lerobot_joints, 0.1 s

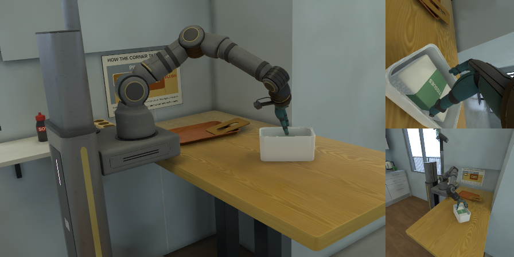R joints 14 53 -49 84 -97 -75 41, 482 -289 50, 19 -17 -97, 68 74 0, 81, tips 13 -11 103, 17 85 106, 3 90 105. Torso joints 493. Base. Camera -459 -1183 414, 52 81 -26, 83 -55 -6
{"j1.pos": 13.9, "j2.pos": 53.0, "j3.pos": -48.8, "j4.pos": 83.6, "j5.pos": -97.0, "j6.pos": -75.1, "j7.pos": 41.4, "grip.pos": 100, "thumb_x.pos": 12.9, "thumb_y.pos": -11.5, "thumb_z.pos": 102.9, "index_x.pos": 17.4, "index_y.pos": 85.0, "index_z.pos": 105.5, "middle_x.pos": 3.4, "middle_y.pos": 90.3, "middle_z.pos": 104.6, "t1.pos": 493.4, "forward.pos": 0.0, "left.pos": 0.0, "turn_left.pos": 0.0}

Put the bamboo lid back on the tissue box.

{"j1.pos": 13.2, "j2.pos": 51.2, "j3.pos": -49.8, "j4.pos": 83.5, "j5.pos": -98.3, "j6.pos": -76.0, "j7.pos": 43.2, "grip.pos": 83, "thumb_x.pos": 12.9, "thumb_y.pos": 0.5, "thumb_z.pos": 104.9, "index_x.pos": 17.4, "index_y.pos": 76.0, "index_z.pos": 105.5, "middle_x.pos": 3.4, "middle_y.pos": 79.3, "middle_z.pos": 105.6, "t1.pos": 493.4, "forward.pos": 0.2, "left.pos": 0.0, "turn_left.pos": 0.0}
